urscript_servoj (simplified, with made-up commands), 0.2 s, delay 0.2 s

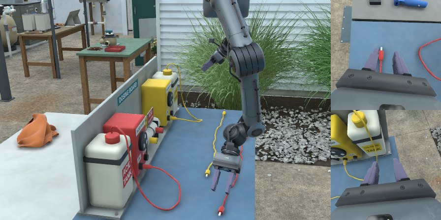R joints -18 83 -94 115 71 -14 -118, 128 -446 277, 71 -3 -70, -4 -100 0, 40. L joints -30 41 -68 72 64 -53 -71, -21 490 81, 19 70 -69, 97 -26 0, 40. Torso joints 787. Base. Camera -60 1636 810, 19 -92 -35, -98 -19 -2
right: servoj([-0.3059, 1.4417, -1.6441, 2.0027, 1.2444, -0.2386, -2.0679])
right: rq_move(146)
left: servoj([-0.5179, 0.7152, -1.1830, 1.2612, 1.1162, -0.9254, -1.2331])
left: rq_move(146)
set_torso([0.787])
set_base([0.000, 0.000, 0.0000])

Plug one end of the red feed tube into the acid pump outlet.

left: servoj([-0.5178, 0.6659, -1.1068, 1.1932, 1.0036, -0.9442, -1.1222])
set_base([0.000, 0.000, -0.0004])
